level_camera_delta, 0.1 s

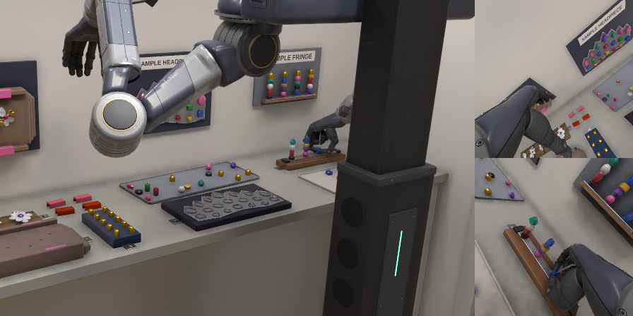R 276 591 1889, -5 100 2, -88 -5 48, 2, tips 18 34 106, 18 58 108, 6 44 65, -10 42 57, -22 41 52. L -284 285 1377, 0 100 0, 57 0 -82, 96, tips 15 12 123, 21 -106 124, 4 -106 125, -13 -107 122, -28 -104 102. Base. Camera 1434, 2 31 95, 100 -6 0

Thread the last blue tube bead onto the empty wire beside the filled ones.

R500500500500500500504t500496500i500503499m500500500r500500500l500500500
